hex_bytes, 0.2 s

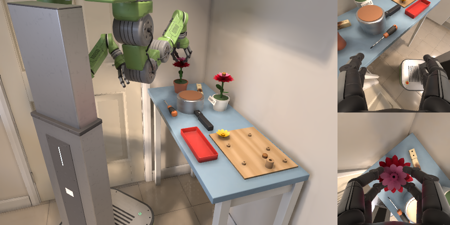R 83 430 1453, 9 94 32, 94 3 -34, 40, tips 18 -28 146, 18 28 146, -18 21 145, -18 -21 145. L -180 494 1270, 58 73 -36, -50 -2 -86, 126, tips 18 74 147, 18 -74 147, -18 -74 147, -18 74 147. Base. Camera 644, 1 48 88, 100 -2 0

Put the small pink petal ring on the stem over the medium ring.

7F580B820800800800CC6800800800800800800800800800800800800800800800800800800000800800800800800800800800800800800800800800800
